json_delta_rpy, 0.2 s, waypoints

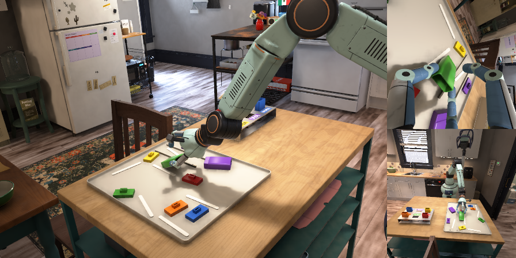R 678 182 68, 80 -2 -60, 29 -87 41, 56, tips 0 -37 146, 29 17 147, -33 20 146. Base. Camera -38 828 574, 64 -65 -40, -73 -68 -6

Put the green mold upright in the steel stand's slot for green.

{"arm": {"position": {"x": -3.0, "y": 0.2, "z": 40.8}, "rotation": {"roll": -0.4, "pitch": -9.8, "yaw": 0.0}, "grip": 0.37, "thumb": {"thumb_x": 0.0, "thumb_y": 2.0, "thumb_z": 0.0}, "index": {"index_x": -1.0, "index_y": -1.0, "index_z": 0.0}, "middle": {"middle_x": 2.0, "middle_y": -3.0, "middle_z": 0.0}}, "base": {"forward": -0.1, "left": 0.1, "turn_left": 0.0}}
